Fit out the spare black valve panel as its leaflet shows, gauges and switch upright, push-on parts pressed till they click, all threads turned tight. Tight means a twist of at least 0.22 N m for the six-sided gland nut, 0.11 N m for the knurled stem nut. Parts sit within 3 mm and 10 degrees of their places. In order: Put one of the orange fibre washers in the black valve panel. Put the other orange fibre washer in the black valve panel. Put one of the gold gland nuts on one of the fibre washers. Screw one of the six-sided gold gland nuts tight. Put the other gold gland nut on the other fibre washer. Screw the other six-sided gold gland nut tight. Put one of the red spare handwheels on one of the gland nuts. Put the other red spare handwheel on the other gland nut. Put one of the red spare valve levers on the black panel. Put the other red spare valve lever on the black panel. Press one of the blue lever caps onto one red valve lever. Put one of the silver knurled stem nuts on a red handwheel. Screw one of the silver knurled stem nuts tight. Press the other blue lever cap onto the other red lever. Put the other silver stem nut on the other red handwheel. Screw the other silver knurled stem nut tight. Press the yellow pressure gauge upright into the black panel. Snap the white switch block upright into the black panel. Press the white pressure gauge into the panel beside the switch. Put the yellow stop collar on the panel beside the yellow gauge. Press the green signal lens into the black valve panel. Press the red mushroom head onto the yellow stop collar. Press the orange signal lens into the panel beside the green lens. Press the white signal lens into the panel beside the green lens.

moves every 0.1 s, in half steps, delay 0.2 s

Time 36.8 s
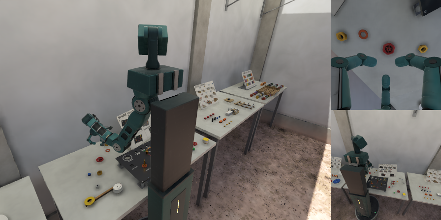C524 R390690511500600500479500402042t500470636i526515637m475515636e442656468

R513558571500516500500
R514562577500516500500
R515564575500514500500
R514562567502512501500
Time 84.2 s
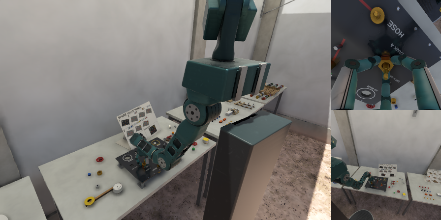C524 R474704479499600500428500431025t500479652i518511651m482510651e508637420

R499498502498612499500i488493494m512493494
R499498502498612499500
R500498500497606500500t500508497i490494496m509495496
R502498501497574500500t500503499i496498499m504498499
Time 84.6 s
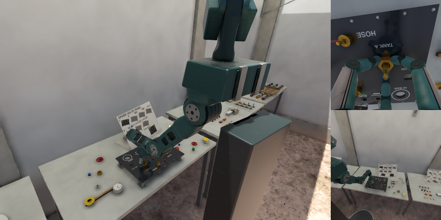C524 R474704479500600501400500495025t500479652i518510652m482510652e501630429

R502498501499528502500t500499500i501500500m499500500
R500500500499468502500t500499500
R500500500499416502500t500498500i501501500m498501500
R498500499500390500500t500498500i501501500m498501500
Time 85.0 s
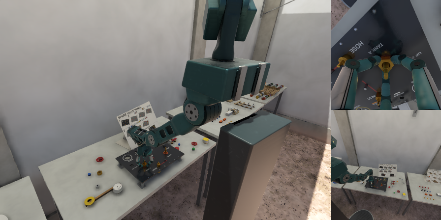C524 R474704479500600500404500527028t500477652i520511652m481511652e498624436

R498500499500386500500t500496500i503502500m496502500
R500502500500386500500t500497499i503502499
R501502498502386501500t500498499
R501502498502386501500
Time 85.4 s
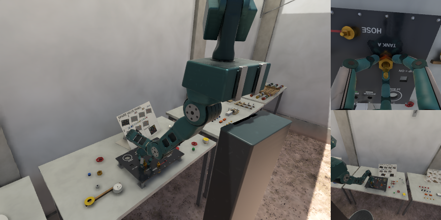C524 R474704479500600499409499458035t500474652i522513652m478513652e502632427

R501500498502386501500t500499500i501500500m499501500
R501500498502386501500t500500501
R501500498502392501500i500500501m501499500
R500500500502432501500t500504501i497498501m504498501
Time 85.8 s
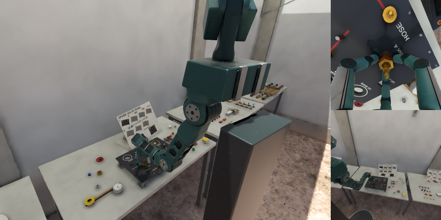C524 R474704479500600499481499402039t500472652i524514652m476514652e515641413

R502500501502482501500t500505500m504498500
R500502500500540500500t500506500i496498500m504498500
R498502499500584500500t500506500i495497500m505497500
R497500500500606500500t500501500m501500500
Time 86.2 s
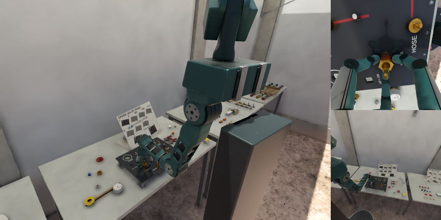C524 R475704479500600500499500400031t500477653i521512653m479512653e518642412

R500500500500612500500t500503499i498499499m503498499
R500502500500612500500t500507497i493496496m508495496
R499502502498612499500t500512495i488493494m513492493
R499500502498612499500t500513494i486492493m515491492
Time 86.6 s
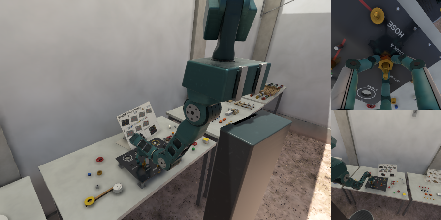C524 R474704479499600501428500430029t500478653i520511653m480511653e508637420

R499500502498612499500t500512495m514492493
R499498502497612500500
R500498500499608502500t500509496i489494495m511494495
R500498500499572502500t500504499i496498499m504498499
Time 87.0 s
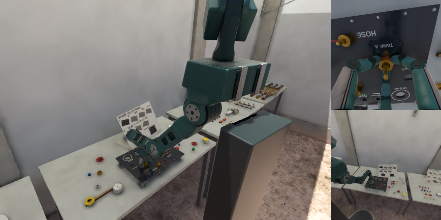C524 R474704479500600501400500495027t500479652i519511652m481511652e501630429

R500498500497528500500t500499500i501500500m499500500
R499498502497468500500t500499500
R499500502499418502500t500498499i501501499m499501499
R501500498500392500500t500498500i501501500m498501500
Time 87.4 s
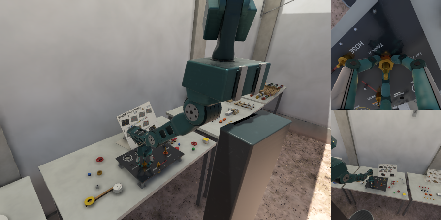C524 R474704479500600500406500534030t500477653i520512653m480512653e497623437

R500500497500386500500t500495500i504502500m496502500
R500500497500386500500t500496500m496502500
R501500498502386501500
R503502500502386501500
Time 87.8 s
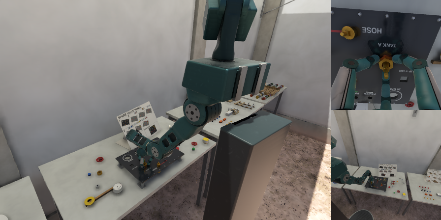C524 R474704479500600499414499449037t500473653i523514652m477513652e504634424

R501502498502386501500
R501500498500386500500
R501500498502392501500t500502500i498499500m501499500
R499500502502432501500t500505500i496498500m503498500
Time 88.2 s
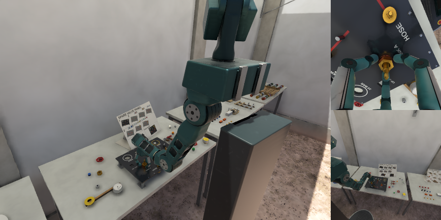C524 R474704479501600499481499402040t500472652i524514652m476514652e515641414

hold
Rt500505500i496498500m503498500
Rt500505500i496498500m503498500
Rt500502500i499499500m499500500
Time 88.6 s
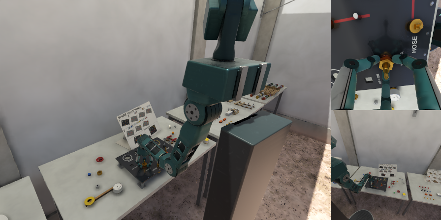C524 R474704479500600500511500401032t500477652i521512652m478513652e519643411

Rt500503498i495497497m504497498
Rt500507497i490494495m510494496
Rt500511495i486492493m514492494
R501500498500522500500i487493494
R501500498500564500500
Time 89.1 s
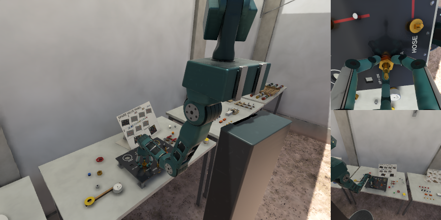C524 R474704479500600500511500401029t500478652i519511652m479512652e519643411

R498500499500596500500
R498500499500610500500
R498500499500612500500
R498500499498612499500
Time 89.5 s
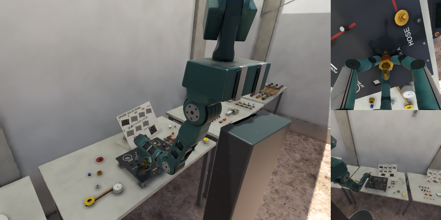C524 R474704479500600500462500408027t500479652i519511652m480511652e512640416

R497500500498612499500
R497500500498612499500
R499500502498610499500
R499500502499610502500
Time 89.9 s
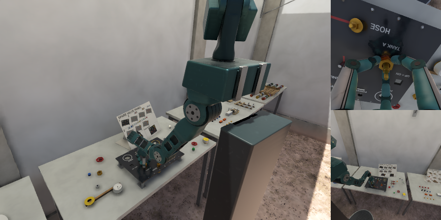C524 R474704479500600500406500465027t500479652i519511652m481511652e502631428

R499498502500592500500t500505498i493496497m506496497
R499498502498554499500t500501500i499499500m501500500
R499498502499500502500t500499500i501500500m499500500
R497500503499442504500t500499500
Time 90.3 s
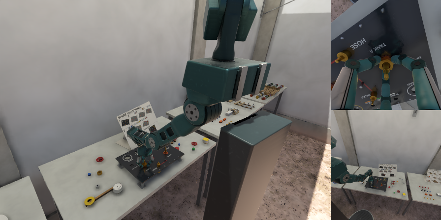C524 R474704479500600501404500530028t500478652i519511652m480512652e498624436

R496500502499402502500t500498499i501500499m499500499
R498500499500388500500t500498500i501501500m498501500
R500502497500386500500t500497500i502501500
R501502498500386500500t500497500
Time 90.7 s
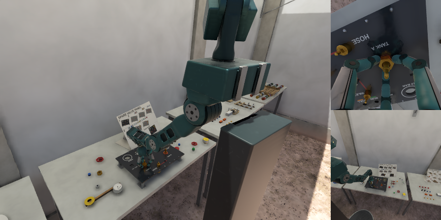C524 R474704479500600500401500488032t500476652i521512652m479512652e501630429

R503500500502386501500i502501500
R501500498502386501500
R501500498502386501500t500499500m499501500
R500500500502386501500
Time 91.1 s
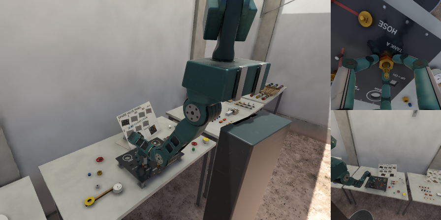C524 R474704479500600499443499418037t500473652i523513652m477513652e511639417

R500500500502408501500t500504500i497498500m503498500
hold
R500502500500506500500i496498500
R500502500500546500500t500504500i496498500m499500500
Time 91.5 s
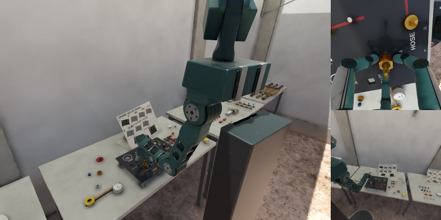C524 R474704479500600500511500401035t500474652i522513652m478513652e519643411

R500502500500570500500t500501500i499499500m502499500
R500502500500578500500t500504498i494497497m507496497
R499500502500566500500t500502499i497498499m504498499
R499498502500538500500t500499500i501501500m499501500
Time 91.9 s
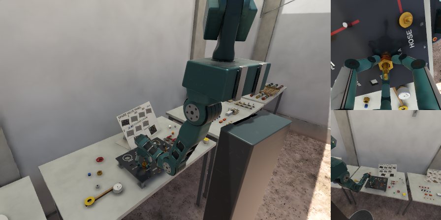C524 R474704479500600500475500403030t500477652i520512652m479512652e514641414

R500498500500498500500t500497501i503502501m497502501
R500500500500454500500t500497501m496502501
R501500498500426500500t500496500i503502500m496502500
R501500498500416500500t500496500i503502500
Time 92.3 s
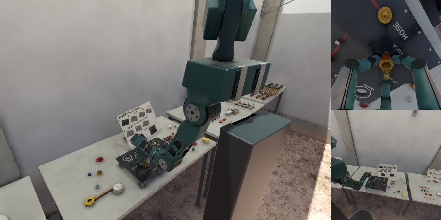C524 R474704479500600500460500408032t500476652i521512652m479512652e514641415

R500500500500432500500t500505500i496498500m504498500
R500500503502468501500t500504500i496498500m504498500
R500500500t500505500i496498500
R500500500500502500500t500502499i498499499
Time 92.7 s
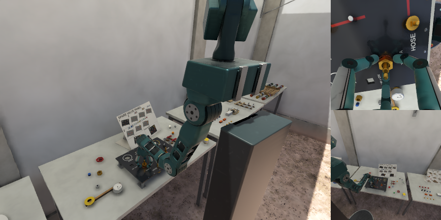C524 R474704479500600500508500400036t500474652i523513652m477514652e518643411

Rt500506498i493496497m507496497
Rt500510496i487493494m512493494
Rt500511495i486492493m514492493
R500500500500502500500t500512494i484491492m515491492
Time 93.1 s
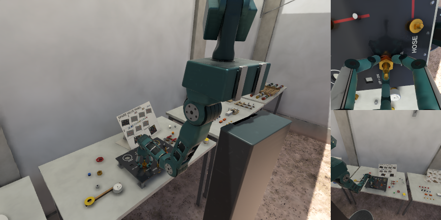C524 R474704479500600500511500401030t500477652i520512652m479512652e519643411

R500498500500504500500m516491493
R498498499500518500500t500512495
R498498499500542500500
R498498499500562500500
R498500499500570500500
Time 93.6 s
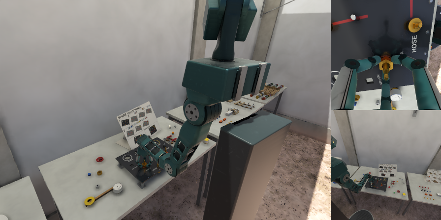C524 R474704479500600500501500400029t500478652i520511652m480512652e517642412

R500500500500570500500
R500498500500570500500
R500498500500570500500
R500500500500570500500
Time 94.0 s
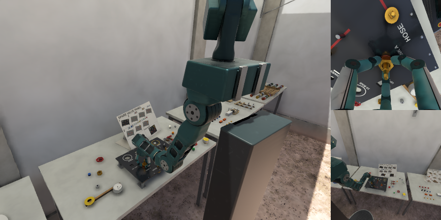C524 R474704479500600500459500409025t500480651i518510651m482510651e513640415

R500500500500562500500
R500500500500488500500
hold
hold
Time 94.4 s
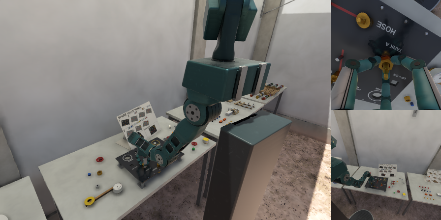C524 R474704479499600500422500438026t500479652i518511651m481511652e507636421

hold
hold
Rt500508497i490494495m510494495
Rt500503499i496498499m503498499
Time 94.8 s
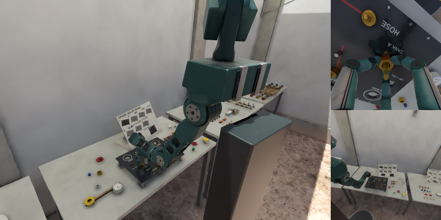C524 R474704479499600500432500427025t500480651i518511651m482511651e509638419

Rt500499500i501500500m499500500
Rt500499500m499501500
Rt500498500i501501500m499501500
Rt500498500i502501500m498501500
Rt500497500i503502500m497502500
Rm498501500
Rt500497500m498501500
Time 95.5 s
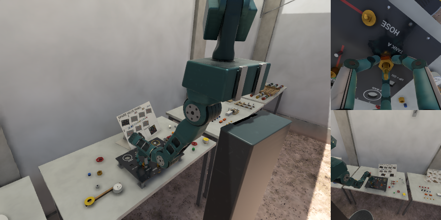C524 R474704479499600500432500427033t500476652i521512652m478512652e509638419

Ri502501500
R500496500t500498500m498501500
R500480500
R500460500i501500501
R500442500
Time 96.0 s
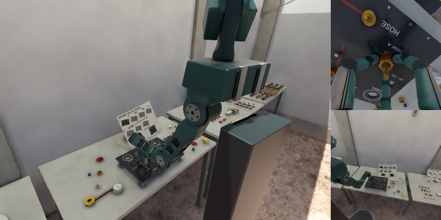C524 R474703479499600500432500427038t500473652i524514652m476514652e509638419

R500434500
R500440500
R500454500
R500476500
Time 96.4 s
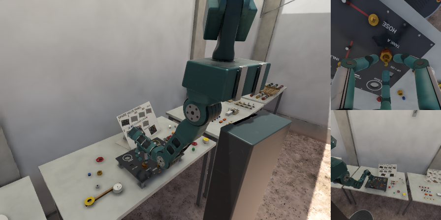C524 R474693479499600500432500427040t500472652i525514653m476514652e509638419

R500492500
hold
hold
B502500503
B509500513
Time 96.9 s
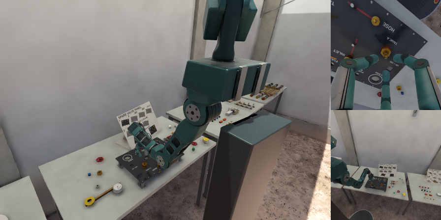C524 R474687479499600500432500427040t500472652i525514653m476514652e509638419

B520500527
B530501542
R491506505 B539502555
B546503564
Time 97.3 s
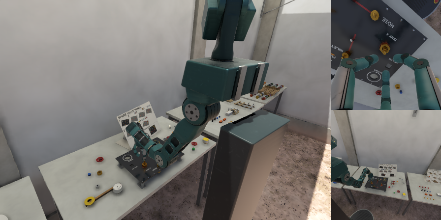C524 R469686478499600501435500424040t500472652i525514653m476514652e505638421

B551503569
B554504574
R500498497 B556504576
B555504575
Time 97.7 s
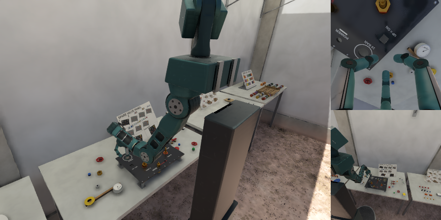C524 R434687477499600500451500413040t500472652i525514653m476514652e479638428

B552504570
B547503563
B540502552
B531502541
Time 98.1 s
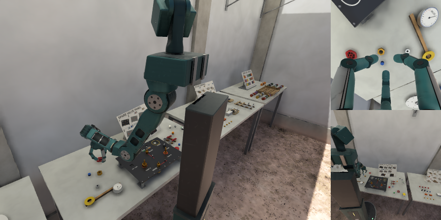C524 R399687467500600500472500404040t500472652i525514653m476514652e454638429

R507496498 B522501530
B511501514
R506498502 B503501508
B499501517
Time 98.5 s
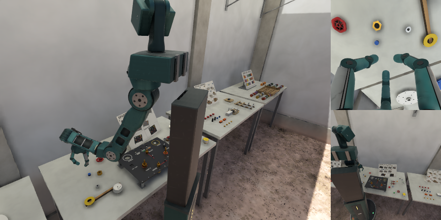C524 R383687459500600500482500402040t500472652i525514653m476514652e444638427

B499501535
R500500497 B500501551
B500501562
R495502496 B500501568
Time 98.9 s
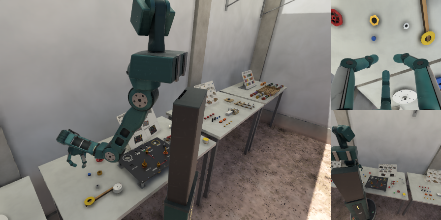C524 R380686451499600500489500401040t500472652i525514653m476514652e443638422

B500501569
B500501564
B500501555
R502498501 B500501541
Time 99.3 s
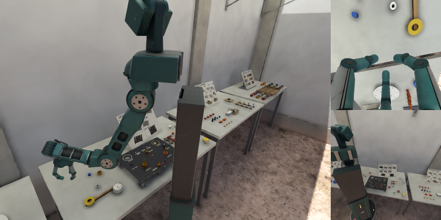C524 R374687426500600500509500400040t500472652i525514653m476514652e441638411

B500501525
hold
R499500504
R502500504
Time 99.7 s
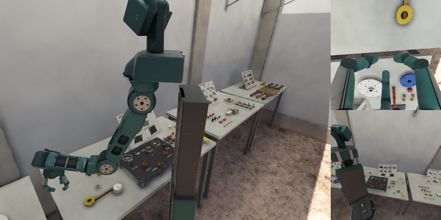C524 R373687412499600500520500402040t500472652i525514653m476514652e442638406

hold
hold
hold
R512512529500502500500t500498501i502501500m498501501
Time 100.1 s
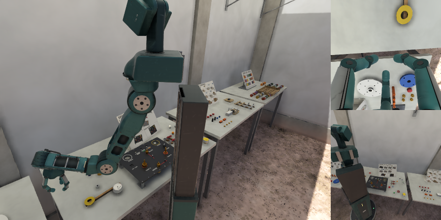C524 R374687413499600500519500402040t500472652i525514653m476514652e442638406

R527524562
R537532583500504500500t500498500
R539532590500506500500
R539534590500506500500
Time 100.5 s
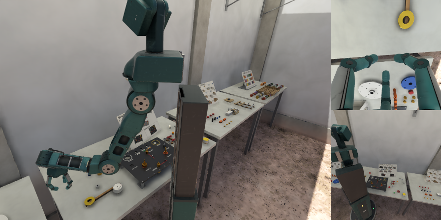C524 R377690421500600500518500402043t500471653i526515653m474515653e447640410

R538536589500506500500
R539536587503506500500
R539534587503508500500
R539534590501508498500
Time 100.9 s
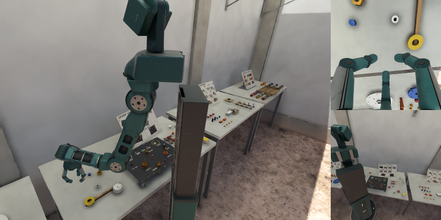C524 R385697441500600499514499401044t500470652i526515653m474515653e454643416

R539534590500508500500
R539534587502508501500
R537532583503506500500
R530526570503504500500
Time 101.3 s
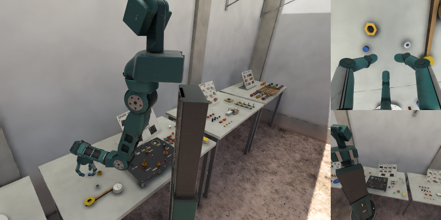C524 R394705460500600499508499400044t500470652i526515653m474515653e457643421

R522520552502504501500
R511510527
R505502509
R500498500501500498500
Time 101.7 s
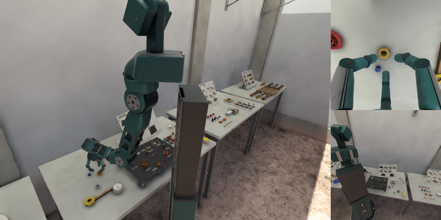C524 R399710473500600499505499400044t500470652i526515653m474515653e458643425

hold
R498500499
R500502500
R500510500
